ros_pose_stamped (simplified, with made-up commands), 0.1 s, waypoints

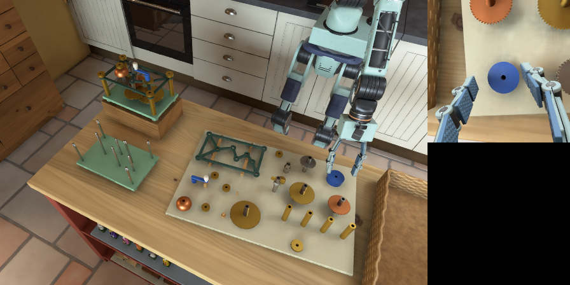R 682 216 902, 33 13 -93, 36 -93 0, 70. Base. Camera 1376 108 1703, -56 -30 -77, -49 87 1
pose: {position: {x: 0.6824, y: 0.2164, z: 0.9022}, orientation: {x: -0.967, y: -0.179, z: -0.177, w: 0.035}}
gripper: {position: 0.0698}
base: {forward: 0.0000, left: 0.0000, turn_left: 0.000}

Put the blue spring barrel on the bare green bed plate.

pose: {position: {x: 0.6849, y: 0.2120, z: 0.8870}, orientation: {x: -0.968, y: -0.176, z: -0.177, w: 0.036}}
